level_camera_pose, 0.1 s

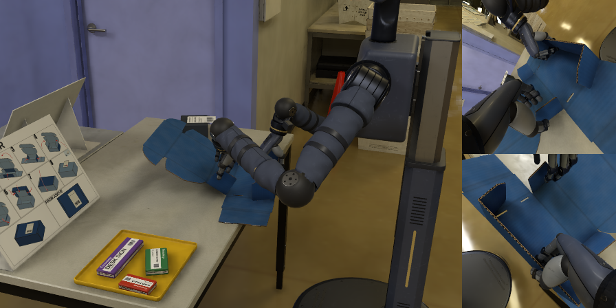R 157 787 1704, 36 93 -6, -93 35 -9, 0, tips 16 30 122, 21 46 124, 5 43 123, -12 47 122, -28 84 110. L -19 728 1575, -27 95 16, -40 4 -92, 40, tips 15 -19 124, 21 -74 125, 4 -74 125, -12 -75 121, -28 -77 109. Base. Camera 1572, 0 39 92, 100 -1 0
R539697676536593494407535491000t500500500i500500500m500500500r500500500l500500500 L495682644473595516460504408040t500500500i500500500m500500500r500500500l500500500 B500500500

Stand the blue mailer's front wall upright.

R540697676537593494407537491000t498517494i498483491m500493496 L499676643474595516461505408040l500500499
